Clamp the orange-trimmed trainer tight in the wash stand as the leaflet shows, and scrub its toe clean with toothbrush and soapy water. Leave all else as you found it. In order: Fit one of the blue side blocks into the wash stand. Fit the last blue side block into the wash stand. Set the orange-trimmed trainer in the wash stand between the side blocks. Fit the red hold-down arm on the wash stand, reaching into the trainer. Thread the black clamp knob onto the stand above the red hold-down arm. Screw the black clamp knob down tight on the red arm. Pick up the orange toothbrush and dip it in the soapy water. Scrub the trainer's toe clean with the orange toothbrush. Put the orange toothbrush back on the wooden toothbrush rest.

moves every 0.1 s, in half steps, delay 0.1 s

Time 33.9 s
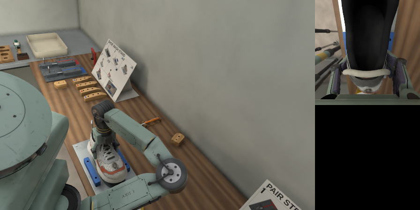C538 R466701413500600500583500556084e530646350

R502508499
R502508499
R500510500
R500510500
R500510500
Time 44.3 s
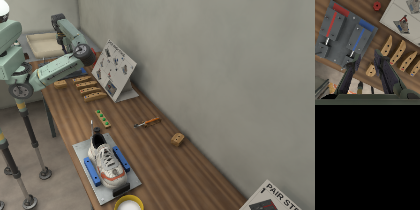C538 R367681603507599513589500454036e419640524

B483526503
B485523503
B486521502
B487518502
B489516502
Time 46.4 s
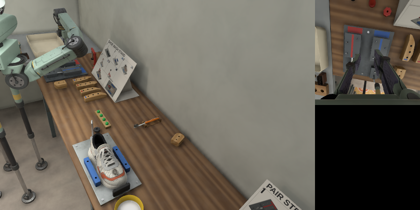C538 R359681631501599511562508422036e403641548

R540500543501566516500
R540500541501566516500
R542500543501566516500
R540500543501566515500
R540500541501566515500
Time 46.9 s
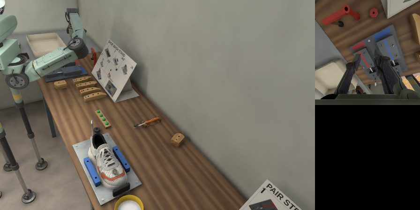C538 R370681642493599513504514401036e403643551

R540500541501566516500
R542500543501566516500
R540500543501564516500e495508516
R540498543501564515500
R541500541501564515500
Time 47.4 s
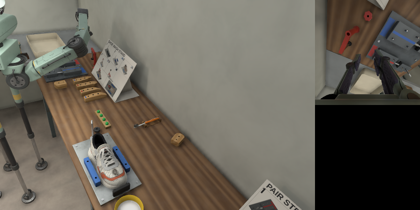C538 R381681654487597519444509418036e401644555

R540502541501562515500
R543516545502550512500
R543528546501532508500
R535528534501516502500
R523522524502506499500
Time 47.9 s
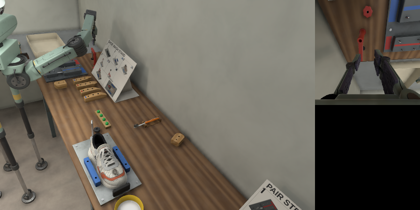C538 R393684665486596526411500454036e398647562

R510512511
hold
hold
hold
R499518504
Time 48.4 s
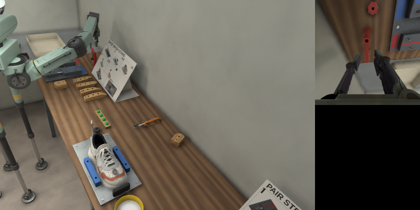C538 R396688669487596527410500456036e397649564

R499538509
R498548511
R497544510499502498500
R497538510
R495538510500500500500
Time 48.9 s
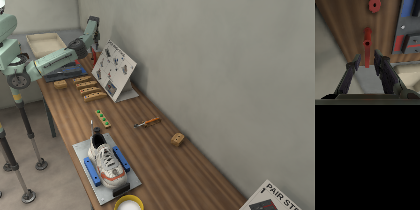C538 R395696671488596526410500457036e398652565

R495534510
R496528508
R497514503
hold
hold
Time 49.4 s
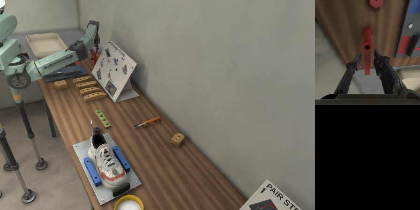C538 R394704673488596526410500457036e398656567

R500500500500500500464
hold
hold
hold
hold
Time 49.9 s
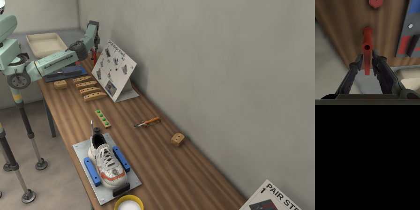C538 R394704673488596526410500457021e398656567

hold
hold
hold
hold
hold
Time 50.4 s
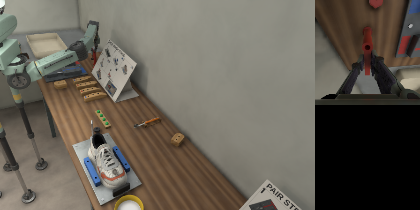C538 R394704673488596526410500457016e398656567

R500474500
R502446499
R501416496
R502398489
R504382482
